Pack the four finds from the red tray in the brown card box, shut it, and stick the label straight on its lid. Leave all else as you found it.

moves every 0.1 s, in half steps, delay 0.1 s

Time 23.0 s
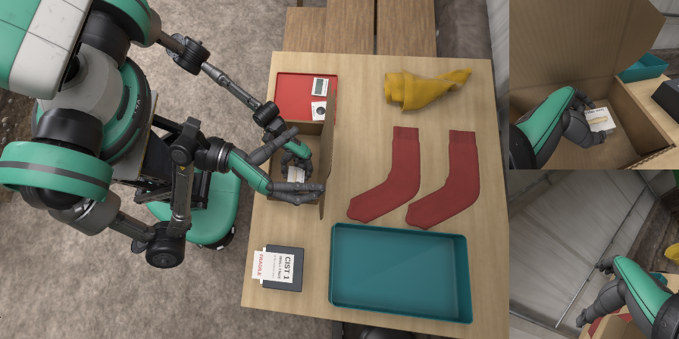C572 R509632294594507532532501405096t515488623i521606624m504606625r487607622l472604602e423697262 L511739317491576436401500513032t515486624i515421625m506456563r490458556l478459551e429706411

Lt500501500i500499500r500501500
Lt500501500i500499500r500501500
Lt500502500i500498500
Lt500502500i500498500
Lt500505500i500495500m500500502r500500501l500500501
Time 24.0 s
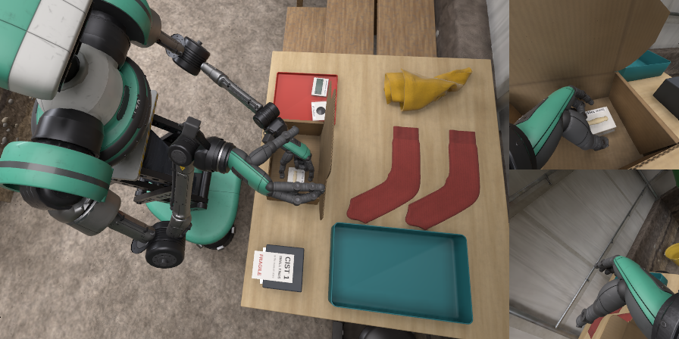C572 R509632294594507532532501405096t515488623i521606624m504606625r487607622l472604602e423697262 L511740317491576436401500513050t515498625i514409626m506457571r490460561l478461556e429706411

Lm500499502r500500502
Lr500500502
Lr500500502
Lr500500502
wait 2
L500482500
L498462502t501499500i500501500
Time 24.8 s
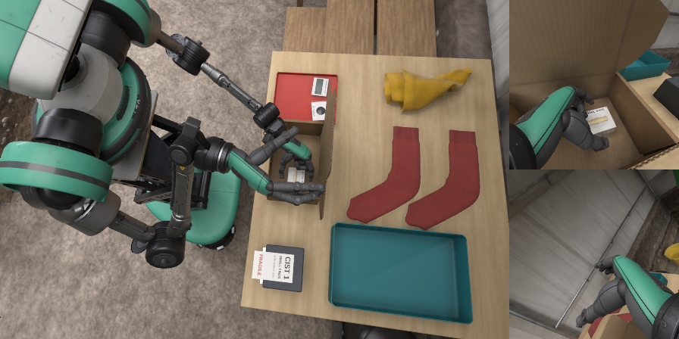C572 R509632294594507532532501405096t515488623i521606624m504606625r487607622l472604602e423697262 L511740317491577436401499513051t514499625i515409626m506456574r490460566l479461559e429706411

L498440513t501496500i500503500
L497432531t501499500i500501500
L497434562t500496500i500504500
L496448590t500501500i500499500e492478581
L497460608
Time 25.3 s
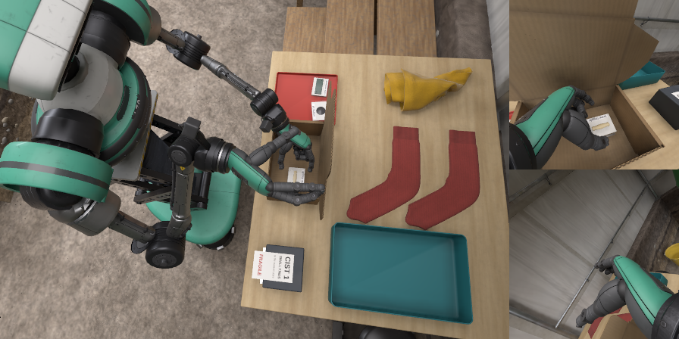C572 R509632294594507532532502405096t515488623i521606624m504606625r487607622l472604602e423697262 L510725326492577436401500512046t515495625i515412626m506456574r490460566l479461559e429703421

L500466614
L506474615500502500500
L510484614
L516494615500502500500
L524500613
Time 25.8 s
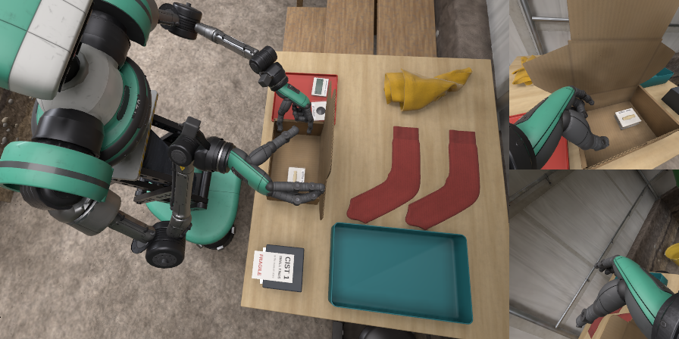C572 R509632294594507532532501405096t515488623i521606624m504606625r487607622l472604602e423697262 L511718355492577436401500513049t515497625i515410626m506456574r490460566l479461559e423693443

L532510612500504500500
L538518609
L544524608
L549528603500502500500
L554532598500504500500
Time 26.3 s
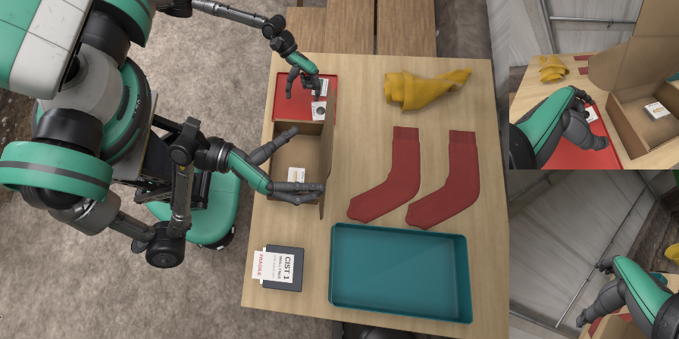C572 R509632294594507532532501405096t515488623i521606624m504606625r487607622l472604602e423697262 L520722384491577436401501515049t515497625i515410626m506456574r490460566l479461559e423686450

L557532593500504502500
L558530587
L556526577502502500500
L545520557502502500500
L529514537
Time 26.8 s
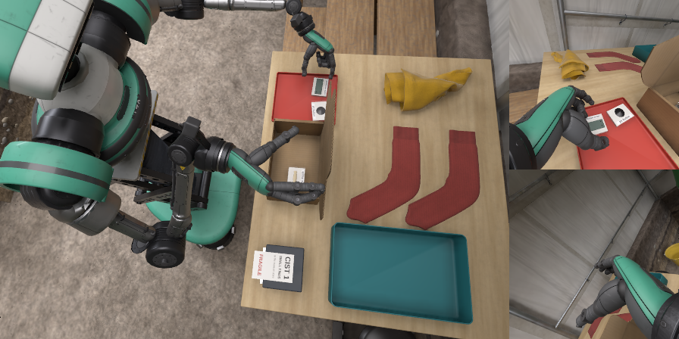C572 R509632294594507532532501405096t515488623i521606624m504606625r487607622l472604602e423697262 L535729406488576436402500518049t515497625i515410626m506456574r490460566l479461559e434686443

L513508518
L503502508502500500500
L500500500
hold
L500502498
L498510490
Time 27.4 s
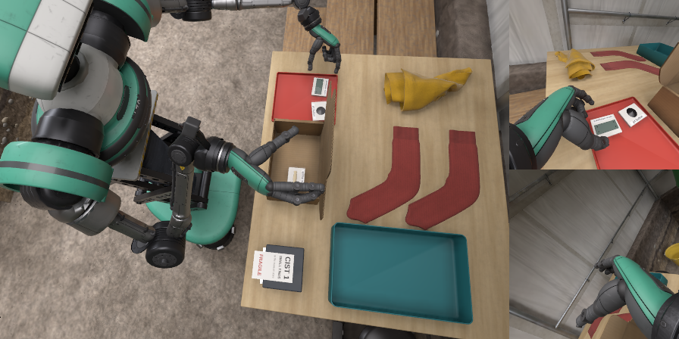C572 R509632294594507532532501405096t515488623i521606624m504606625r487607622l472604602e423697262 L537731410487576437402500519049t515497625i515410626m506456574r490460566l479461559e437685442

L495520483
L493530475
L493536471
L495538474
L497534484
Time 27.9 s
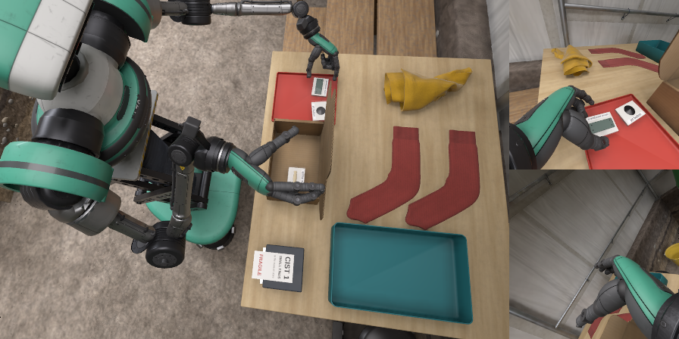C572 R509632294594507532532501405096t515488623i521606624m504606625r487607622l472604602e423697262 L536738404487576437402499519049t515497625i515410626m506456574r490460566l479461559e436689439

L499530492
L497524492
L497514496
hold
L500500500
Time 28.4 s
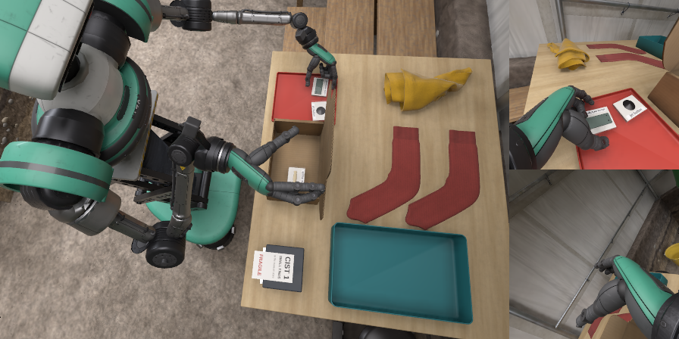C572 R509632294594507532532501405096t515488623i521606624m504606625r487607622l472604602e423697262 L535744402487576437402499519049t515497625i515410626m506456574r490460566l479461559e436690437

Lt500498500i500501500
Lt500493500i500507500
Lt500489500i500511500
Lt500489500i500510500
Lt499500500i500500499
Lt500495499i500505499m500500499r500500499l500499499
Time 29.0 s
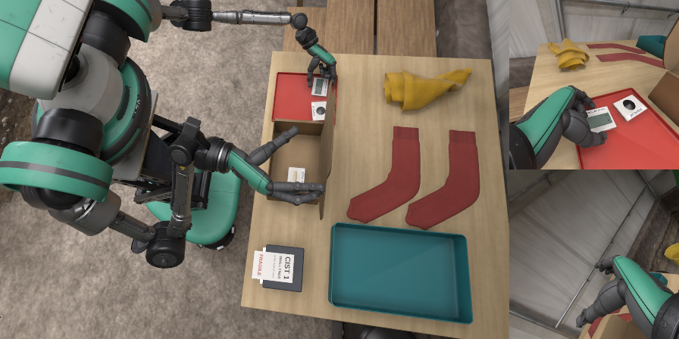C572 R509632294594507532532501405096t515488623i521606624m504606625r487607622l472604602e423697262 L535744402487576437402499519035t515488625i515419625m506456574r490460565l479461559e436690437

Lt501490499i501511499m500500497r500500497l500500498
Lt501485498i501514498l501500497
Li501513499m500500497r500500497l501499497
Lt501485498i501515498m500500497r500500497l501499497
Lm500500497r500500497
Lm500500497r500500497l500500498
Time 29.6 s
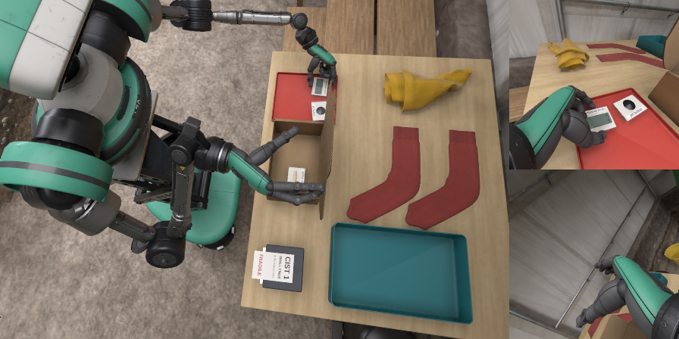C572 R509632294594507532532501405096t515488623i521606624m504606625r487607622l472604602e423697262 L535744402487576437402499519032t515486624i515421625m506456569r490460561l479460555e436690437

Lm500500497r500499497l500500498
hold
Lt500485498m500500497r500499498l500499498
L500496500
L500482500
L498466498m500499498r499499499l500499499
L489454486504500499500
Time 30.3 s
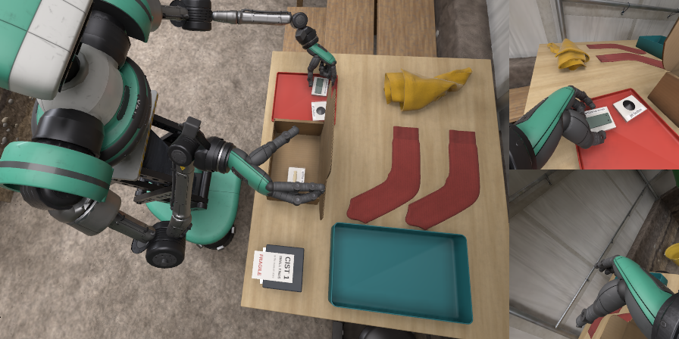C572 R509632294594507532532501405096t515488623i521606624m504606625r487607622l472604602e423697262 L536742402487576437402499519032t514486624i515421625m506456564r490459557l479459552e436690438

L476448470506500499500
L460444446510498498500
L447442428514496498500
L443438419515498495500
L446436416515498495500
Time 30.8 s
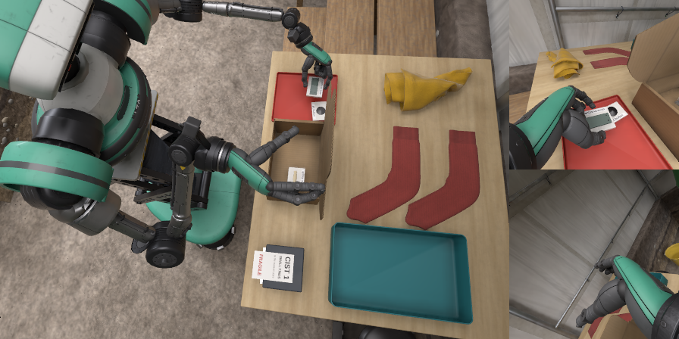C572 R509632294594507532532501405096t515488623i521606624m504606625r487607622l472604602e423697262 L527728391490582444401500517032t514486624i515421625m506455563r490458556l478458551e426686448

L454438411514498498500
L463444405514498500500
L470454398516498499500
L477464392516498497500
L482476387516498497500
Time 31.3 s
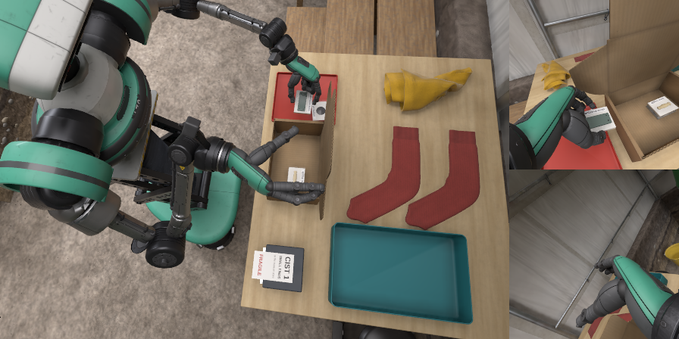C572 R509632294594507532532501405096t515488623i521606624m504606625r487607622l472604602e423697262 L517715367493590456401500515032t514486624i515421625m506455563r490458556l478458551e432688443

L484488389514498498500
L483502393514498498500e547520424
L485510405514498498500
L487512429510500498500
L492508453506500499500
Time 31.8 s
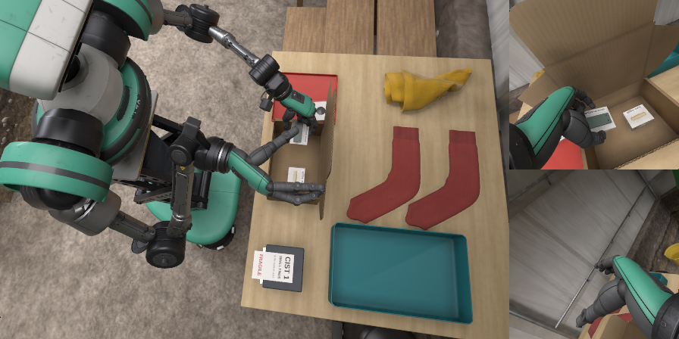C572 R509632294594507532532502405096t515488623i521606624m504606625r487607622l472604602e423697262 L513714340496595468401500513032t514486624i515421625m506455563r490458556l478458551e442693425

L494504477
hold
hold
L500500502
hold
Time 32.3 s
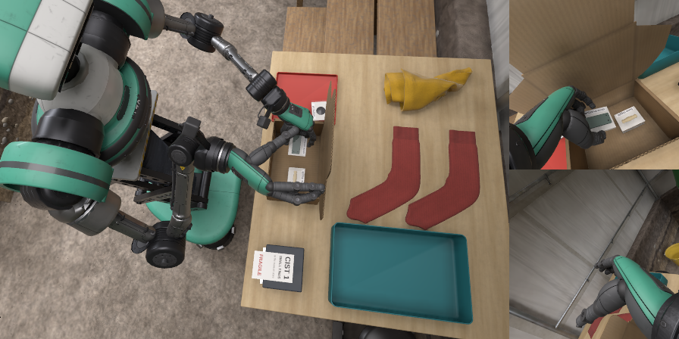C572 R509632294594507532532501405096t515488623i521606624m504606625r487607622l472604602e423697262 L512715336496595470401500513032t514486624i515421625m506455563r490458556l478458551e443694422

hold
L500518500506500501500t502485498r500499499
L500538498512500500500
L497560496516500497500
L497572494516500497500
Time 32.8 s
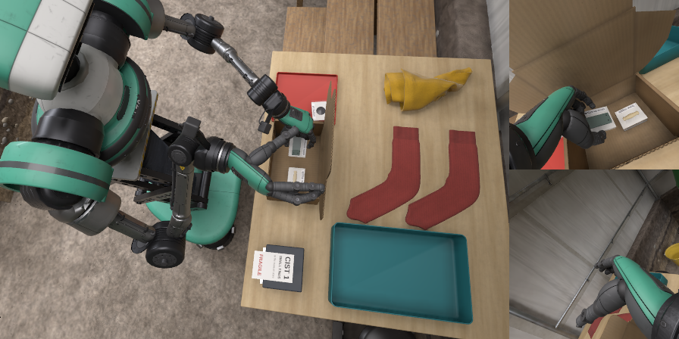C572 R509632294594507532532501405096t515488623i521606624m504606625r487607622l472604602e423697262 L512722336497597476401500513032t515486624i515421625m506455563r490457556l478458551e443695421

L497580496512498498500
L500576498508498499500
L498564500504500499500
L500548500
L500536500
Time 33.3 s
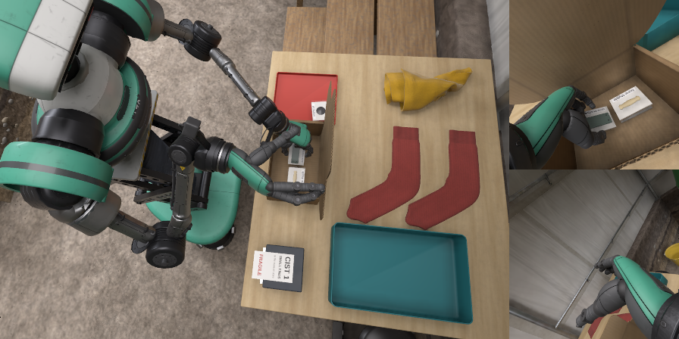C572 R509632294594507532532501405096t515488623i521606624m504606625r487607622l472604602e423697262 L512740336497598483401499512033t515486624i515421625m506455563r490457556l478458551e439698418

L498528500t501489499i501511499e496500501
L498518500t500496500i500504500
Lt500501500i500499500
Lt500501500i500499500
Lt500502500i500498500
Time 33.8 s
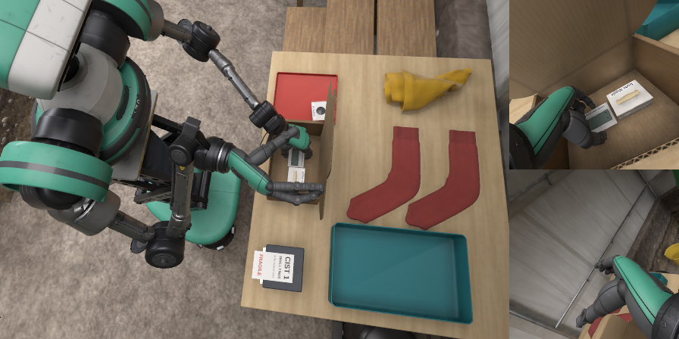C572 R508632294594507532532501405096t515488623i521606624m504606625r487607622l472604602e423697262 L512744336498598483401500512035t515487624i515419625m506455563r490457556l478458551e439698418

Lt500502500i500498500
Lt500505500i500495500m500501502r500501502l500501501
L500498500t500510500i500490500m500501506r500503503
Lm500502507r500502506l501502505
Lm500501507r500501504l501501504
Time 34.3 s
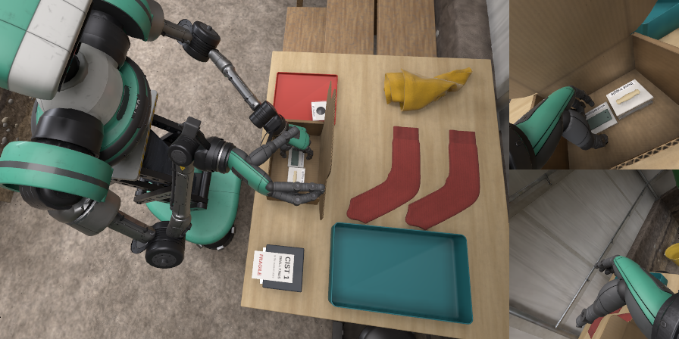C572 R509632294594507532532501405096t515488623i521606624m504606625r487607622l472604602e423697262 L512744336497598483401500512048t515497624i515410625m506457568r490460559l478460553e439698418

Lm500500505r500500503
Lm500499504r500499504l500500502
hold
Lr500500502l500500502
Lr500500502l500500502
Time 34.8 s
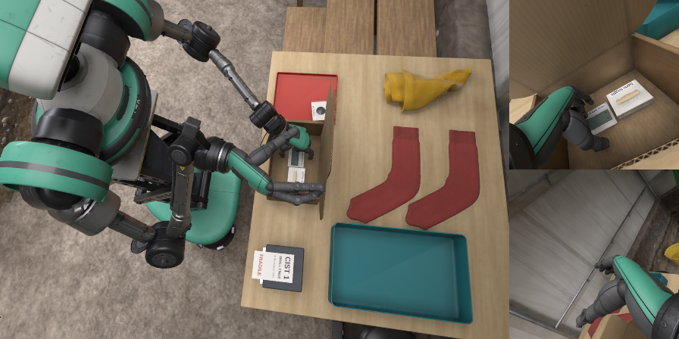C572 R509632294594507532532501405096t515488623i521606624m504606625r487607622l472604602e423697262 L512744336497598483401500512051t515499624i515408625m506456574r490459565l478460558e439698418

hold
Lr500500501
Ll501500501
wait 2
R507514493496492501500t500505501i500495501m500494500r500495500l500496502 L500482500
R513532483492482503500t500511501i500489501m500489500r500489500l500492504 L500462502t500497500i500502500
R520548474489474504500t500511501i500488501m500488500r500488500l500493504 L499438508498500500500t500496500i500505500
R523556468487468504500t500512500i500488500m500488500r500488500l500495502 L495422519494498501500t500498500i500502500
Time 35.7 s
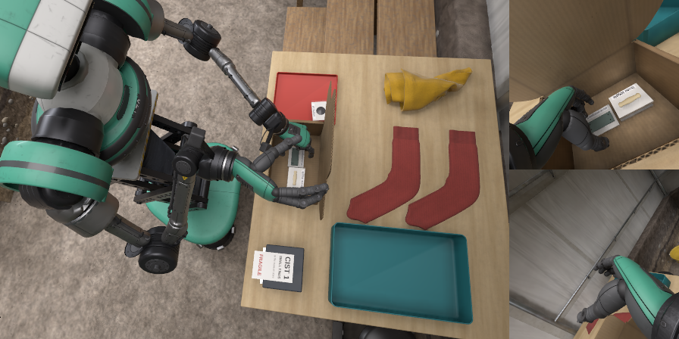C572 R511638292590510542542497409082t515498624i521595626m504596625r488596622l472598606e416698256 L512737337497598482401500512048t515496624i515411625m506456574r490459566l479460559e440697419

R524562465485466505500t500505501i500498500m500499500r500494500l501495502 L494416544484496501500
R525562467485466505500t501519500i500491500m500495500r500494500l501493503 L493420572476492502500
R523562469485466505500t500504500i500497500m500496500r500497500 L495436596472492503500e461470598
R523560468485466507500t500510500i500495500m500496500r500497500 L501454609470492501500
R522562466485466507500t499495500i500501500m500497500 L514480615470492501500
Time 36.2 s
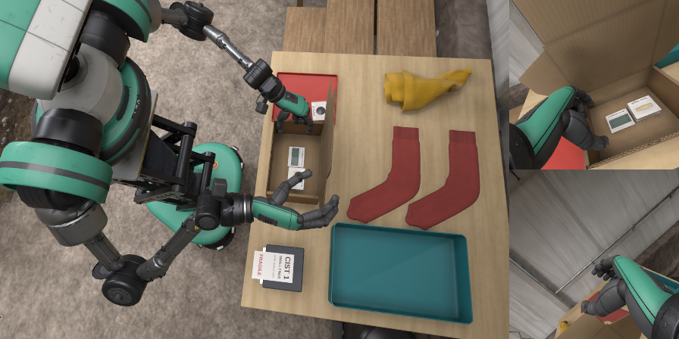C572 R517654285573521565568488428060t515512625i521586626m504588625r488587622l473589609e400691237 L511719355499593463400501506047t515496624i515411625m506456574r490459566l479460559e432691439

R524560463485466505500 L526500613468494504500
R524562463483466505500t500495499m500499500 L543522606466494504500
R524558465485466505500 L553534594468494502500
R519546470489474504500 L549532568476494500500
R514532473491484504500 L538522540486496500500
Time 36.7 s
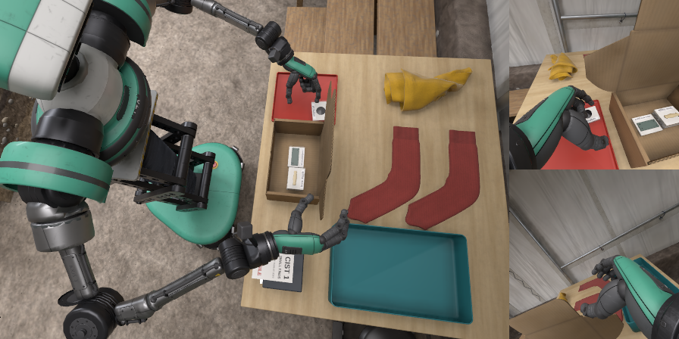C572 R522669278550533580587484453063t515508624i521586626m504586625r488587622l473589609e398667221 L521723379500580439400501501047t515496624i515411625m506456574r490459566l479460559e423683452

R509526482492488503500 L529516523490496502500
R509524480492490503500 L528514519490498500500
R513526479492490503500 L528514519490498500500
R518536478491486504500 L527514517492498499500
R523548480489476504500 L527512517492498501500
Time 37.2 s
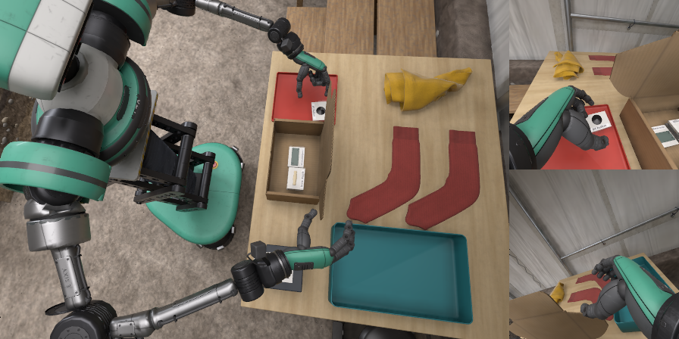C572 R525677273540540583592483464063t515508624i521586626m504586625r488587622l473589609e402661220 L528727384501574433400500499047t515496624i515411625m506456574r490459566l479460559e426685449

R524558477485470507500 L523508512
R527560479485466505500 L511504506496500501500
R527562483483466505500 L502502502
R530564488483466505500
R529556493485470505500
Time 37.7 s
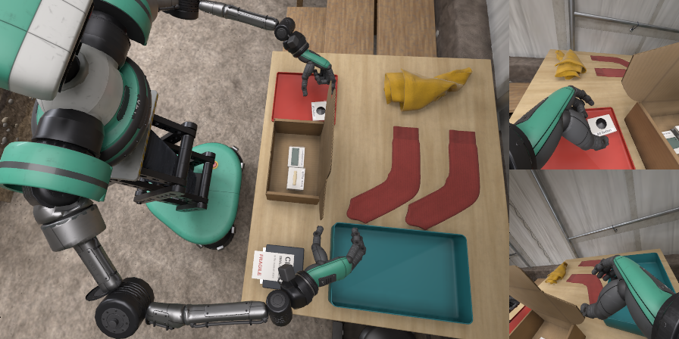C572 R531692268513552585599484495063t515508624i521586626m504586625r488587622l473589609e417674231 L531728386501572430400499499047t515496624i515411625m506456574r490459566l479460559e427686448

R524546496489476504500
R514530498491484504500
R506514499
hold
hold
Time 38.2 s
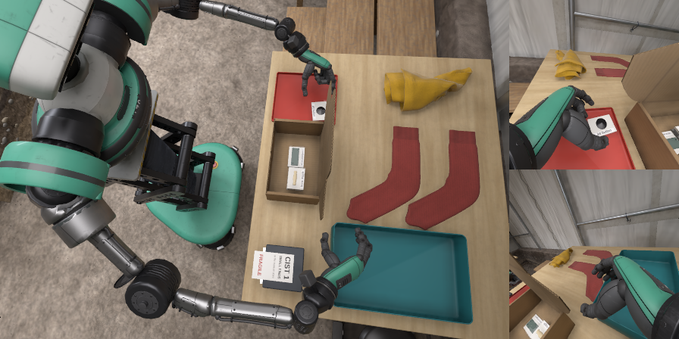C572 R534699268501557582599486509063t515508624i521586626m504586625r488587622l473589609e427673238 L531728386501572430400499499047t515496624i515411625m506456574r490459566l479460559e427686448

hold
L501510492
L501520482
L501532471
L503538471
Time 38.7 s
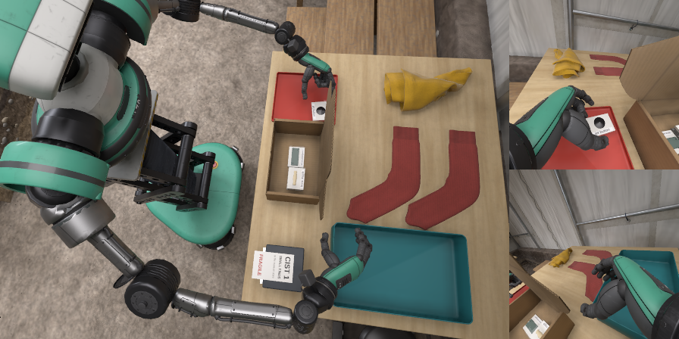C572 R534699268501557582599486509063t515508624i521586626m504586625r488587622l473589609e427673238 L532732383500572430400499499047t515496624i515411625m506456574r490459566l479460559e428688445

L502538475
L501534484
L500530490
L499526494
L493514497
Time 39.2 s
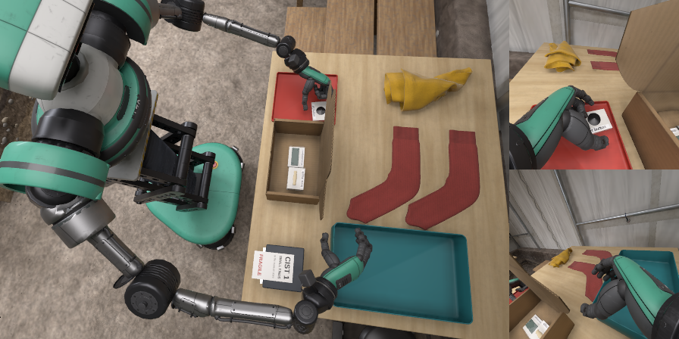C572 R534699268501557582599486508063t515508624i521586626m504586625r488587622l473589609e427673238 L532740378500572430400499499047t515496624i515411625m506456574r490459566l479460559e429692440

L490506500
L498502500
L510504500
L510510500
L504516499
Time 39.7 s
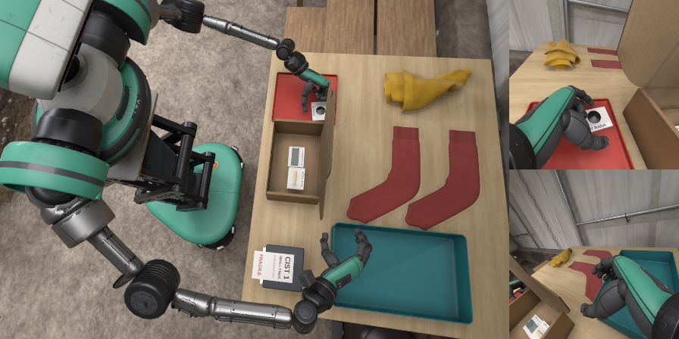C572 R534699268501557582599486508063t515508624i521586626m504586625r488587622l473589609e427673238 L532742378500572430400499499047t515496624i515411625m506456574r490459566l479460559e429693439

L500514500
hold
hold
Lt500497500i500503500
Lt500492500i500509500
Lt500488500i500512500
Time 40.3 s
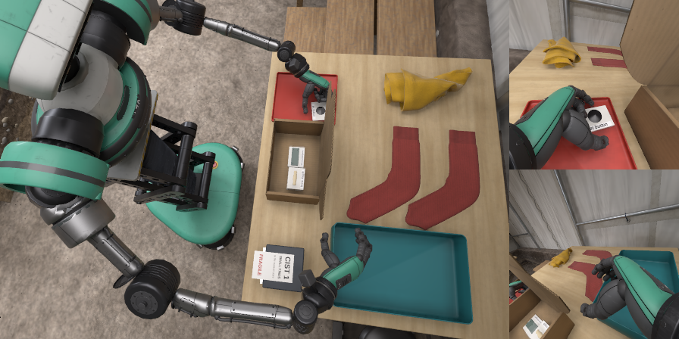C572 R534699268501557582599486508063t515508624i521586626m504586625r488587622l473589609e427673238 L532744378500572430400499499045t515494624i515413625m506456574r490459566l479460559e429693439

Lt500494500i500502500
Lt500496500i501504500r500500499
Lt500492499i501510499m500500497r500500497l500500498
Lt501487498i502515498
Li501513498m500500497r500500497l501500497
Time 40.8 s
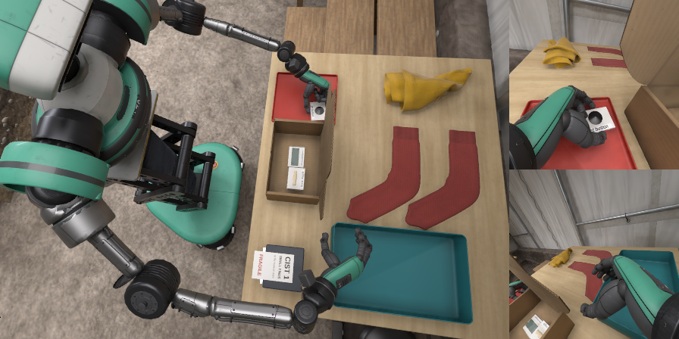C572 R534699268501557582599486508063t515508624i521586626m504586625r488587622l473589609e427673238 L532744378500572430400499499033t515487624i515421625m506456572r490460564l479460558e429693439

Lt501485498i501515498m500500497r500500497
Lm500500497r500500497l501500498
Lm500500497r500500497l500500498
Lm500500497r500500497l500500498
hold
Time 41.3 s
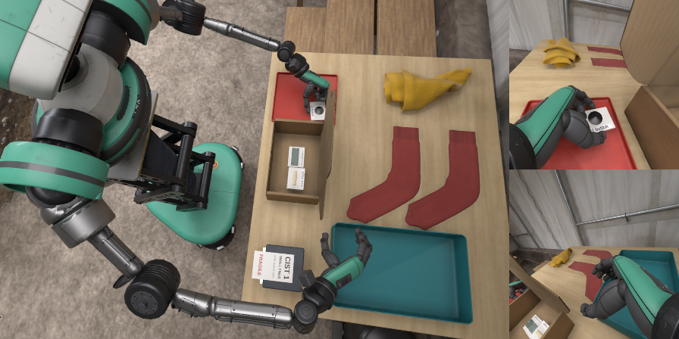C572 R534699268501557582599486508063t515508624i521586626m504586625r488587622l473589609e427673238 L532744378500572430400499499032t515486624i515421625m506456567r490460560l479460555e429693439

Lm500500497r500499497l500499498
hold
L500496500
L500482500m500499498r499499499l500499499
L498466500
L490450500502500500500
